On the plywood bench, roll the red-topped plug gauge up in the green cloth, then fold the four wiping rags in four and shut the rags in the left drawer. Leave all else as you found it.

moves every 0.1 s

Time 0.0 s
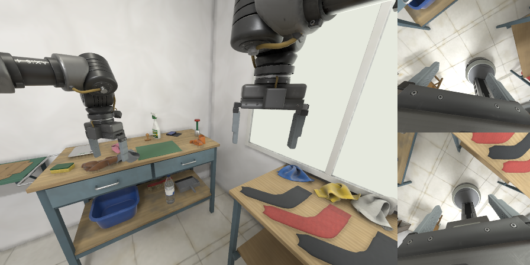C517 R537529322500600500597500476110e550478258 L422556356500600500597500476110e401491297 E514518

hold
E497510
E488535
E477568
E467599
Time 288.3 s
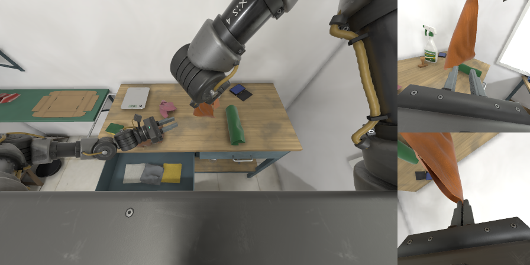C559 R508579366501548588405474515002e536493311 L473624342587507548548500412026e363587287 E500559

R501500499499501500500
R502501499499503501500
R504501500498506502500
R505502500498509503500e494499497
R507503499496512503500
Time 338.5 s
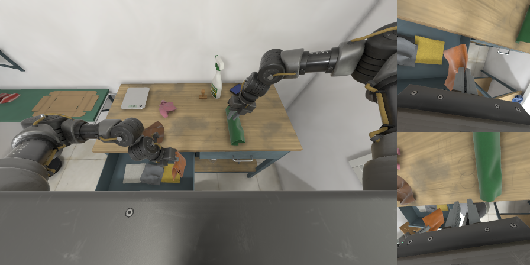C559 R541634354476597502597524505018e605539325 L472659307541590513591459497003e382589306 E500559

L498536495
L499533498500499499500
L500531500500499498500
L500530500500498499500
L500527500500498499500
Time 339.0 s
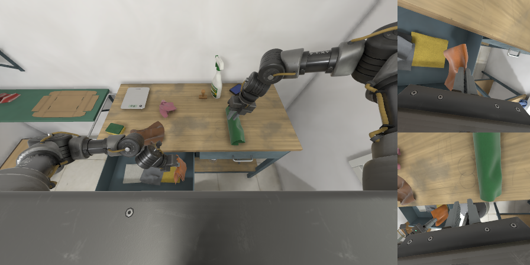C559 R541634354476597502597524505018e605539325 L472676306541590513591458500003e380601295 E500559

L500522500
L500516500501499499500e499507492
L500510500
L500505499
hold
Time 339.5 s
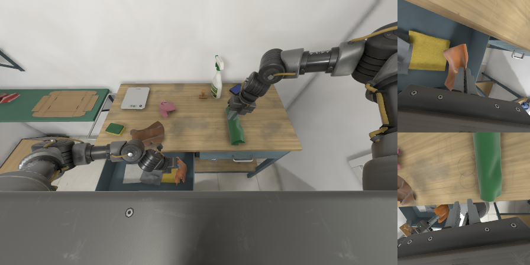C559 R541634354476597502597524505018e605539325 L472682306542590515591458500003e380604291 E500559

hold
hold
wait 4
L502502500500499499500
L503504500
L504507500500500497500
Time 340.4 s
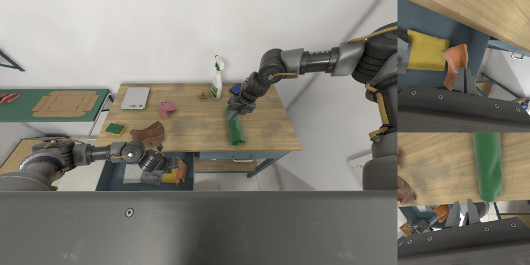C559 R541634354476597502597524505018e605539325 L473683306542589515590457501003e380605291 E500559

L503510500500501496500
L499512500500500495500
L495512500500500495500
L488510500499500496500
L483508500499500496500
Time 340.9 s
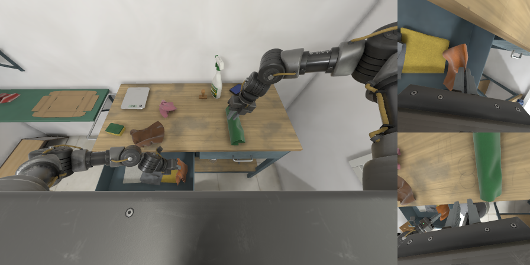C559 R541634354476597502597524505018e605539325 L472688306548586514587451501003e378607285 E500559

L481507500499500496500
L480508499500501497500
L480509500500501496500
L481510500500500496500
L482512500499500496500
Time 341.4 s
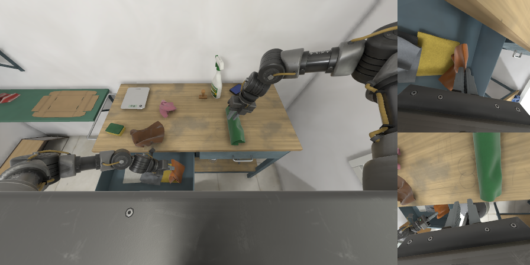C559 R541634354476597502597524505018e605539325 L462693306554583513584445501003e371605279 E500559

L483512500499500495500
L482513500499501495500
L483514499500500495500e495498494
L484514500500500496500e497499496
L484513500500500496500
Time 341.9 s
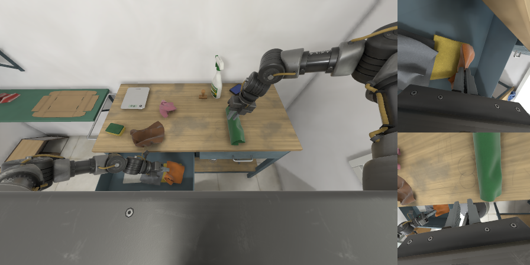C559 R541634354476597502597524505018e605539325 L453700306561578512579439501003e368604275 E500559

L485513500499501496500
L485513499499501496500
L486513500500500496500
L486513500500500496500
L488512500500500496500
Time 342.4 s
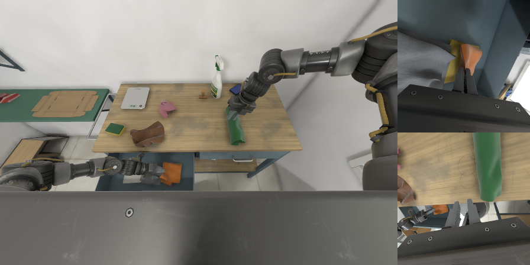C559 R541634354476597502597524505018e605539325 L446706306566574511574433500003e368606273 E500559

L490510499499501497500
L493507499499500498500
L496505500500500498500
L498503500500500499500
hold
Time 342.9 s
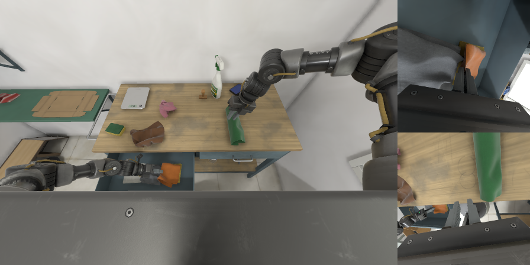C559 R541634354476597502597524505018e605539325 L442710305569571510572430501003e369607272 E500559

hold
hold
L501499500
L501499500500500500510
L500499500500500500506
L499498500500500500513
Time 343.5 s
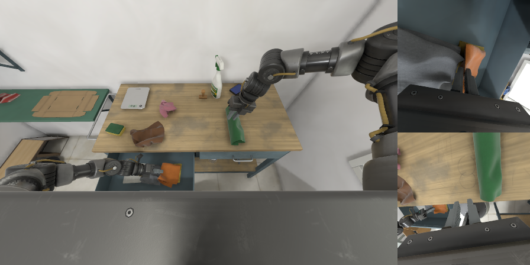C559 R541634354476597502597524505018e605539325 L442709306569572510572431501008e369607272 E500559

L499497500
L499497500500500500512
L497497500
L494497500
L489497500500500501500
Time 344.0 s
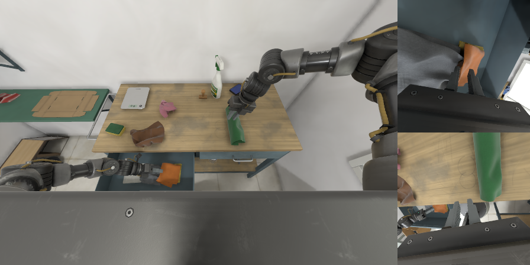C559 R541634354476597502597524505018e605539325 L441708306569572510572431501020e368606272 E500559

L485497500500500502500
L486494499500500503500
L490491498500500505500
L495484496500500509500
L500478493500500511500
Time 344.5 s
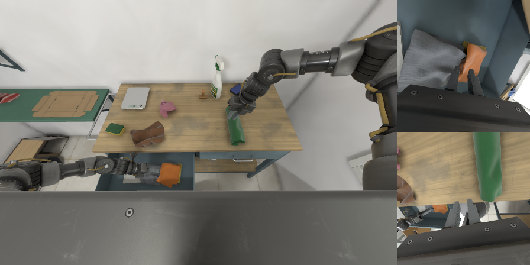C559 R541634354476597502597524505018e605539325 L436703304562578510579438501020e364601271 E500559

L503476492500500512500
L504479493500500510500e493486505
L504485495500500507500
L503490497500501505500
hold
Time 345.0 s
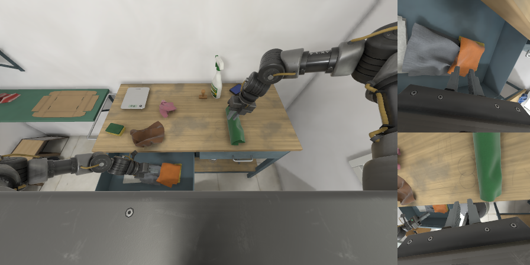C559 R541634354476597502597524505018e605539325 L437695302550586510586450500020e360594272 E500559

L501498499
hold
hold
hold
L502501498499500502500
L504502496497500504500
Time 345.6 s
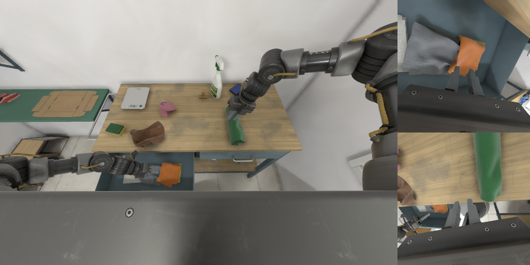C559 R541634354476597502597524505018e605539325 L438695301549587509587451501020e360594273 E500559

L507503492495501508500
L509505489493502511493
L513507486491503515500
L514508484489503517490
L515508483489503518500
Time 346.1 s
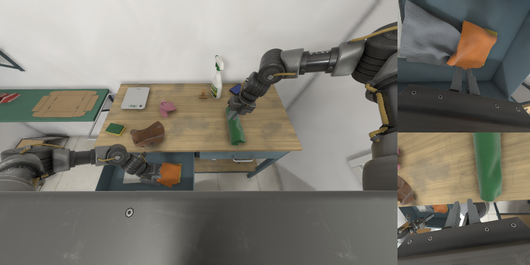C559 R541634354476597502597524505018e605539325 L443698295528596494596472503009e369599283 E500559

L514510482489503518491
L515512481490503518500
L516514482491503516500
L515515484494502510500
L513516487497501505500
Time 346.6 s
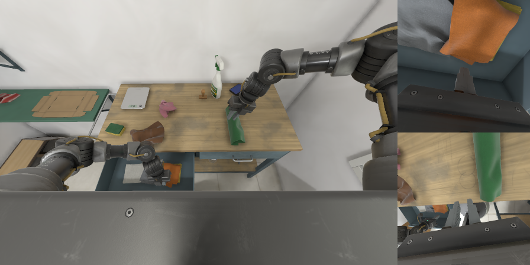C559 R541634354476597502597524505018e605539325 L450704286505598480600495501000e391609296 E500559

L510517489
L508518491e512510498
L506517494
L504515496
L503511497
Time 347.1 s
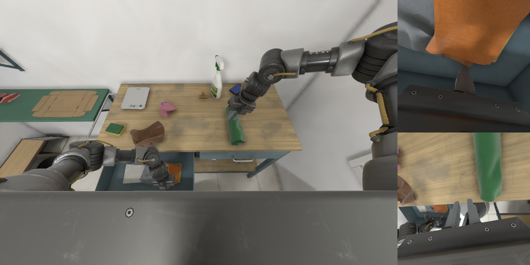C559 R541634354476597502597524505018e605539325 L454713283504598479600496501000e397614295 E500559

L501507499
L500503500
L500501500
hold
hold
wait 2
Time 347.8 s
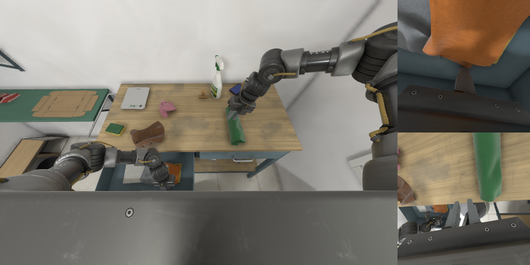C559 R541634354476597502597524505018e605539325 L454714283504598479600496501000e398615294 E500559

L500501500
hold
L500501499
L500501499
L501501500
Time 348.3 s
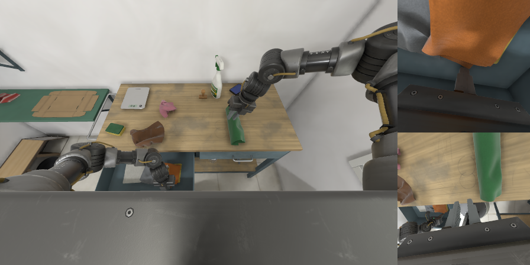C559 R541634354476597502597524505018e605539325 L454715283504598479600496501000e398615294 E500559

L504501501
L506501502
L507501502
L507501501
L506501501
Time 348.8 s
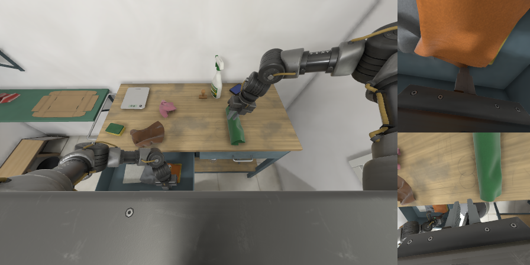C559 R541634354476597502597524505018e605539325 L457715283504598479600496501000e400616295 E500559

L506501501
L507500501
L507500501
L506501502
L505501501
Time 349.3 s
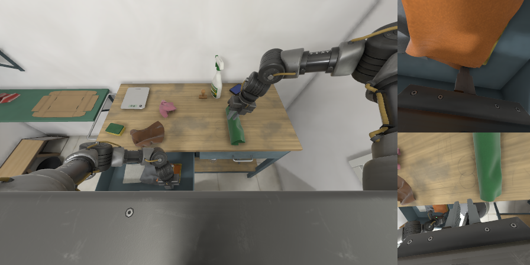C559 R541634354476597502597524505018e605539325 L460715284504598479600496501000e404617295 E500559

hold
L501500500
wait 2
L499499500
L497498499
L495498499
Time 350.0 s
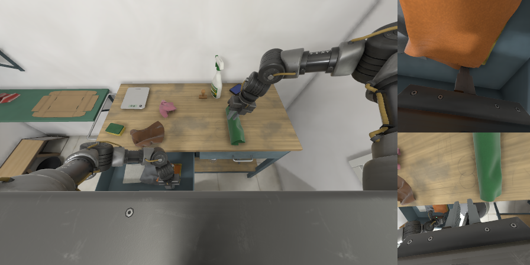C559 R541634354476597502597524505018e605539325 L460715284504598479600496501000e404617295 E500559

L494498498
L494498499
L494499498
L494499499
L494500498
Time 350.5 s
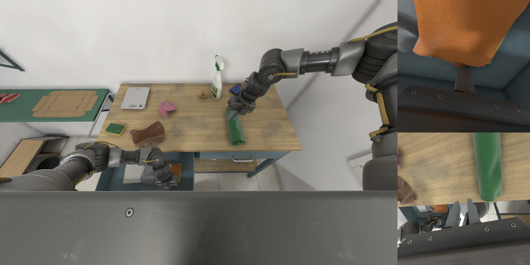C559 R541634354476597502597524505018e605539325 L457714284504598479600496501000e401616295 E500559

L494500498
L495501498
L496502499
L498504500
L500504500
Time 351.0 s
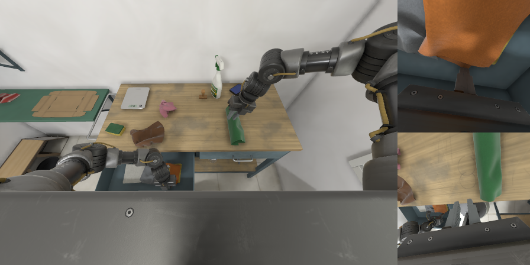C559 R541634354476597502597524505018e605539325 L455715283504598479600496501000e399616294 E500559

L501503500
L500503500
L500503500
L500500500
hold
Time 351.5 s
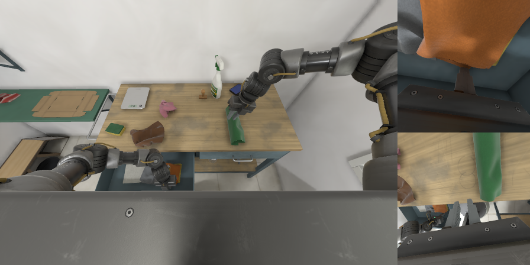C559 R541634354476597502597524505018e605539325 L455716283504598479600496501000e399616294 E500559

hold
hold
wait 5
L502501500
L505501501
L507501501
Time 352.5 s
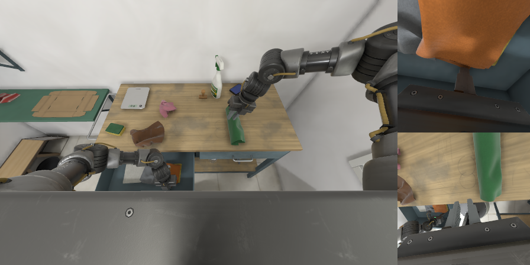C559 R541634354476597502597524505018e605539325 L456716283504598479600496501000e400617294 E500559

L508501501
L508501501
L508501501
L508501501
L508501502
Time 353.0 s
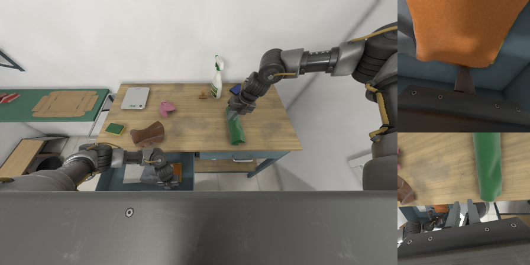C559 R541634354476597502597524505018e605539325 L460716284504598479600496501000e403618295 E500559

L509500502
L509501502
L506501501
hold
hold
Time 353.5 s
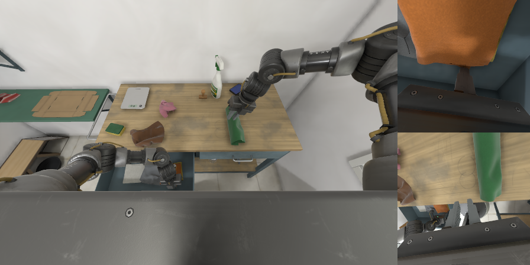C559 R541634354476597502597524505018e605539325 L463716285504598479600496501000e406618295 E500559

L500499499
L500498499
L500495499
L500491499
L499486500
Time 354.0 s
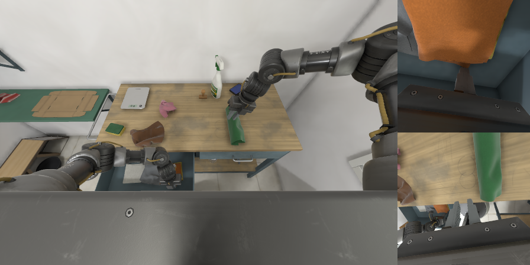C559 R541634354476597502597524505018e605539325 L463713284504598479600496501000e405618295 E500559

L498481501501500500500
L495477504503500499500
L494474507504500498500
L492476508504499498500
L494480507503499498500
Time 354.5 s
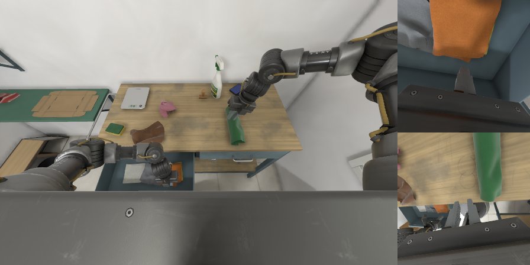C559 R541634354476597502597524505018e605539325 L461703287506599484600494501000e399613297 E500559

L495486505502500499500
L497491504
hold
hold
L500500500
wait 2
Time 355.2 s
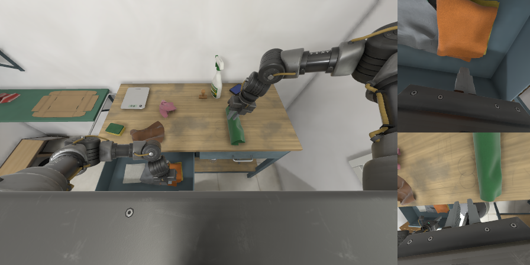C559 R541634354476597502597524505018e605539325 L459699288507599486600493501000e396611298 E500559

L501500500501502500500
L501500500501505499500
L502500501502509499500
L502500501502512499510e504497506
L503500501503516499509
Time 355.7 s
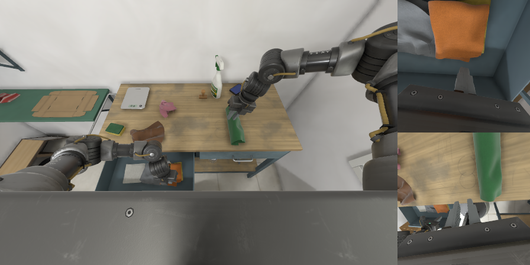C559 R541634354476597502597524505018e605539325 L460699289506599488599492487000e397610299 E500559

L503500501504518499512
L504500502504519499500
L504500502504520499508
L503499502504520499500
L503499501504520499504
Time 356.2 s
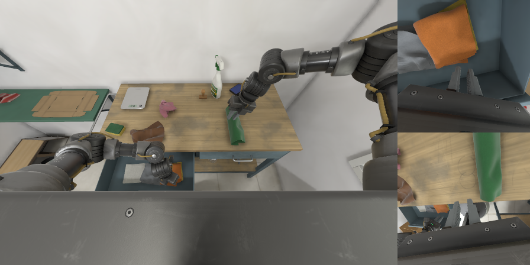C559 R541634354476597502597524505018e605539325 L461699289505600492590492458016e400610301 E500559

L503500502504520499500
L503500502504519498504
L503500501504519498500e503496505
L504500501504519499504
L504500502504520499500
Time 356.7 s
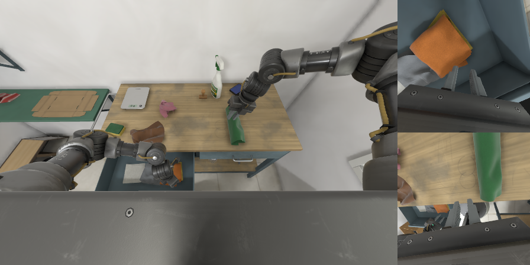C559 R541634354476597502597524505018e605539325 L463699290506600498568495427028e402608304 E500559

L504500502504520499504
L503500501504520499500
L504500501504520498500
L503500501504519498500
L503500501503519498507
